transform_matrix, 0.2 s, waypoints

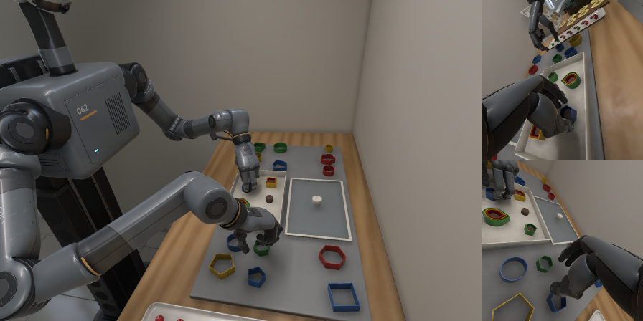R 563 -149 85, 0 -1 -100, 76 64 -1, 46, tips 17 16 124, 26 78 125, 6 78 124, -13 40 66. L 473 134 48, 1 0 -100, -51 86 -1, 36, tips 17 -19 124, 26 -72 125, 6 -71 125, -13 -42 57. Base. Camera 671 -593 606, -23 82 -53, 97 22 -9
right matrix: -0.644 0.765 -0.001 0.563 0.765 0.644 -0.007 -0.149 -0.004 -0.005 -1.000 0.085; gripper: 0.046; thumb: 0.017 0.016 0.124; index: 0.026 0.078 0.125; middle: 0.006 0.078 0.124; ring: -0.013 0.040 0.066
left matrix: -0.860 -0.510 0.007 0.473 -0.510 0.860 -0.002 0.134 -0.005 -0.005 -1.000 0.048; gripper: 0.036; thumb: 0.017 -0.019 0.124; index: 0.026 -0.072 0.125; middle: 0.006 -0.071 0.125; ring: -0.013 -0.042 0.057
base: 0.000 0.000 0.000

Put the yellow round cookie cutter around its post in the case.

right thumb: 0.017 0.015 0.124; index: 0.026 0.077 0.125; ring: -0.013 0.041 0.066
left matrix: -0.851 -0.525 0.007 0.478 -0.525 0.851 -0.002 0.139 -0.005 -0.005 -1.000 0.067; gripper: 0.051; thumb: 0.017 -0.014 0.124; index: 0.027 -0.081 0.125; middle: 0.006 -0.081 0.124; ring: -0.013 -0.040 0.064
